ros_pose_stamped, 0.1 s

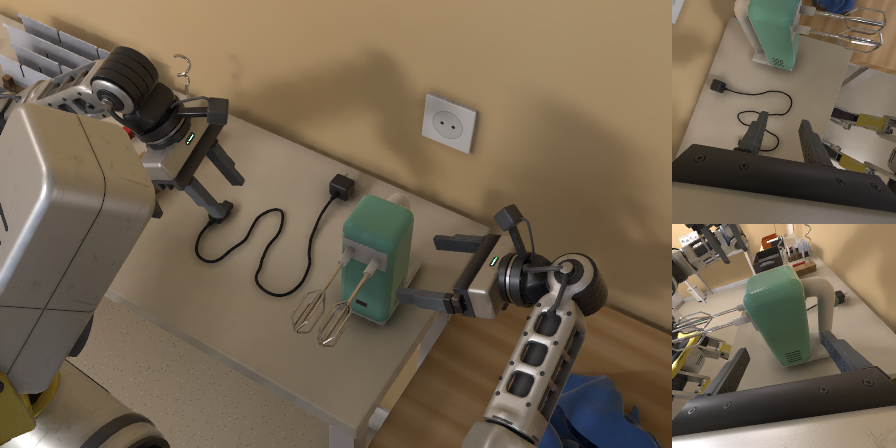R 519 -214 125, -11 90 -41, 99 10 -4, 101. L 411 41 201, 27 -40 -88, -96 -21 -20, 44. Camera -115 -517 972, 55 39 -74, 59 -81 1
right_pose: {position: {x: 0.5185, y: -0.2139, z: 0.1253}, orientation: {x: -0.574, y: -0.614, z: -0.350, w: 0.414}}
right_gripper: {position: 0.1009}
left_pose: {position: {x: 0.4110, y: 0.0407, z: 0.2010}, orientation: {x: 0.740, y: -0.625, z: 0.239, w: 0.066}}
left_gripper: {position: 0.0438}

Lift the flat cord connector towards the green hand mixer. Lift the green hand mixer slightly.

right_pose: {position: {x: 0.5217, y: -0.2139, z: 0.1155}, orientation: {x: -0.550, y: -0.632, z: -0.357, w: 0.415}}
left_pose: {position: {x: 0.4131, y: 0.0449, z: 0.1978}, orientation: {x: 0.833, y: -0.507, z: 0.219, w: 0.041}}
